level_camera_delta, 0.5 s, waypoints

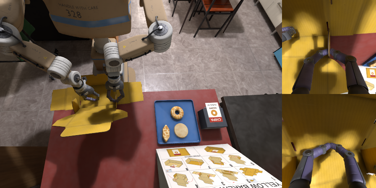R -249 783 270, 22 97 -12, 97 -20 15, 0, tips 0 -2 143, 0 7 145. L -111 721 248, -4 91 -41, 99 8 8, 0, tips 0 8 145, 0 -6 146. Base. Camera 800, 4 93 37, 100 -5 0

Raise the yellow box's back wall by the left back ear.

R498508500501500500501t500518490i500466478 L488510533495483504500t500489495i500517491 B500500500
